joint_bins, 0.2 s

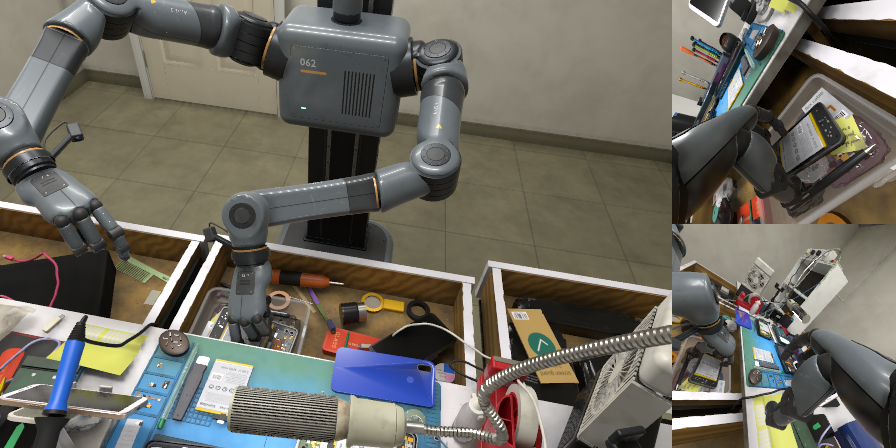R joints 106 74 -128 71 10 52 88, 677 -253 258, 16 31 -94, 47 81 35, 43, tips 17 6 120, 27 87 121, 6 44 75, -13 40 66. L joints 74 20 -79 80 41 -87 74, 626 -44 48, -6 28 -96, -100 -1 6, 42, tips 17 -7 118, 27 -87 120, 6 -44 75, -13 -40 67. Torso joints 441. Camera 1085 138 767, -73 -9 -68, -17 98 6

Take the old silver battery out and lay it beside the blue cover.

128 128 128 128 128 128 128 114 128 128 128 128 128 128 128 128 128 128 128 128 127 128 128 127 127 129 128 110 128 128 128 128 128 127 128 128 128 128 128 128 128
